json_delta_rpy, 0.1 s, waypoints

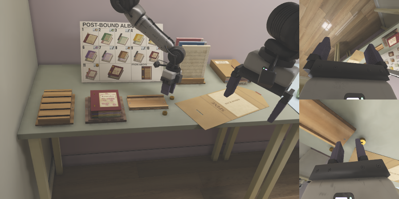R 1 -176 53, 21 -4 -98, -97 15 -21, 34. L 473 183 389, 9 -14 -99, -24 -96 12, 94. Base. Camera 1021 177 693, -77 -33 -54, -45 89 9

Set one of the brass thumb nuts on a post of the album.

{"right": {"position": {"x": -12.3, "y": 8.5, "z": -3.6}, "rotation": {"roll": 1.0, "pitch": 5.7, "yaw": 0.9}}, "left": {"position": {"x": 0.4, "y": 0.1, "z": 0.2}}, "base": {"forward": 0.0, "left": -0.2, "turn_left": 0.0}}
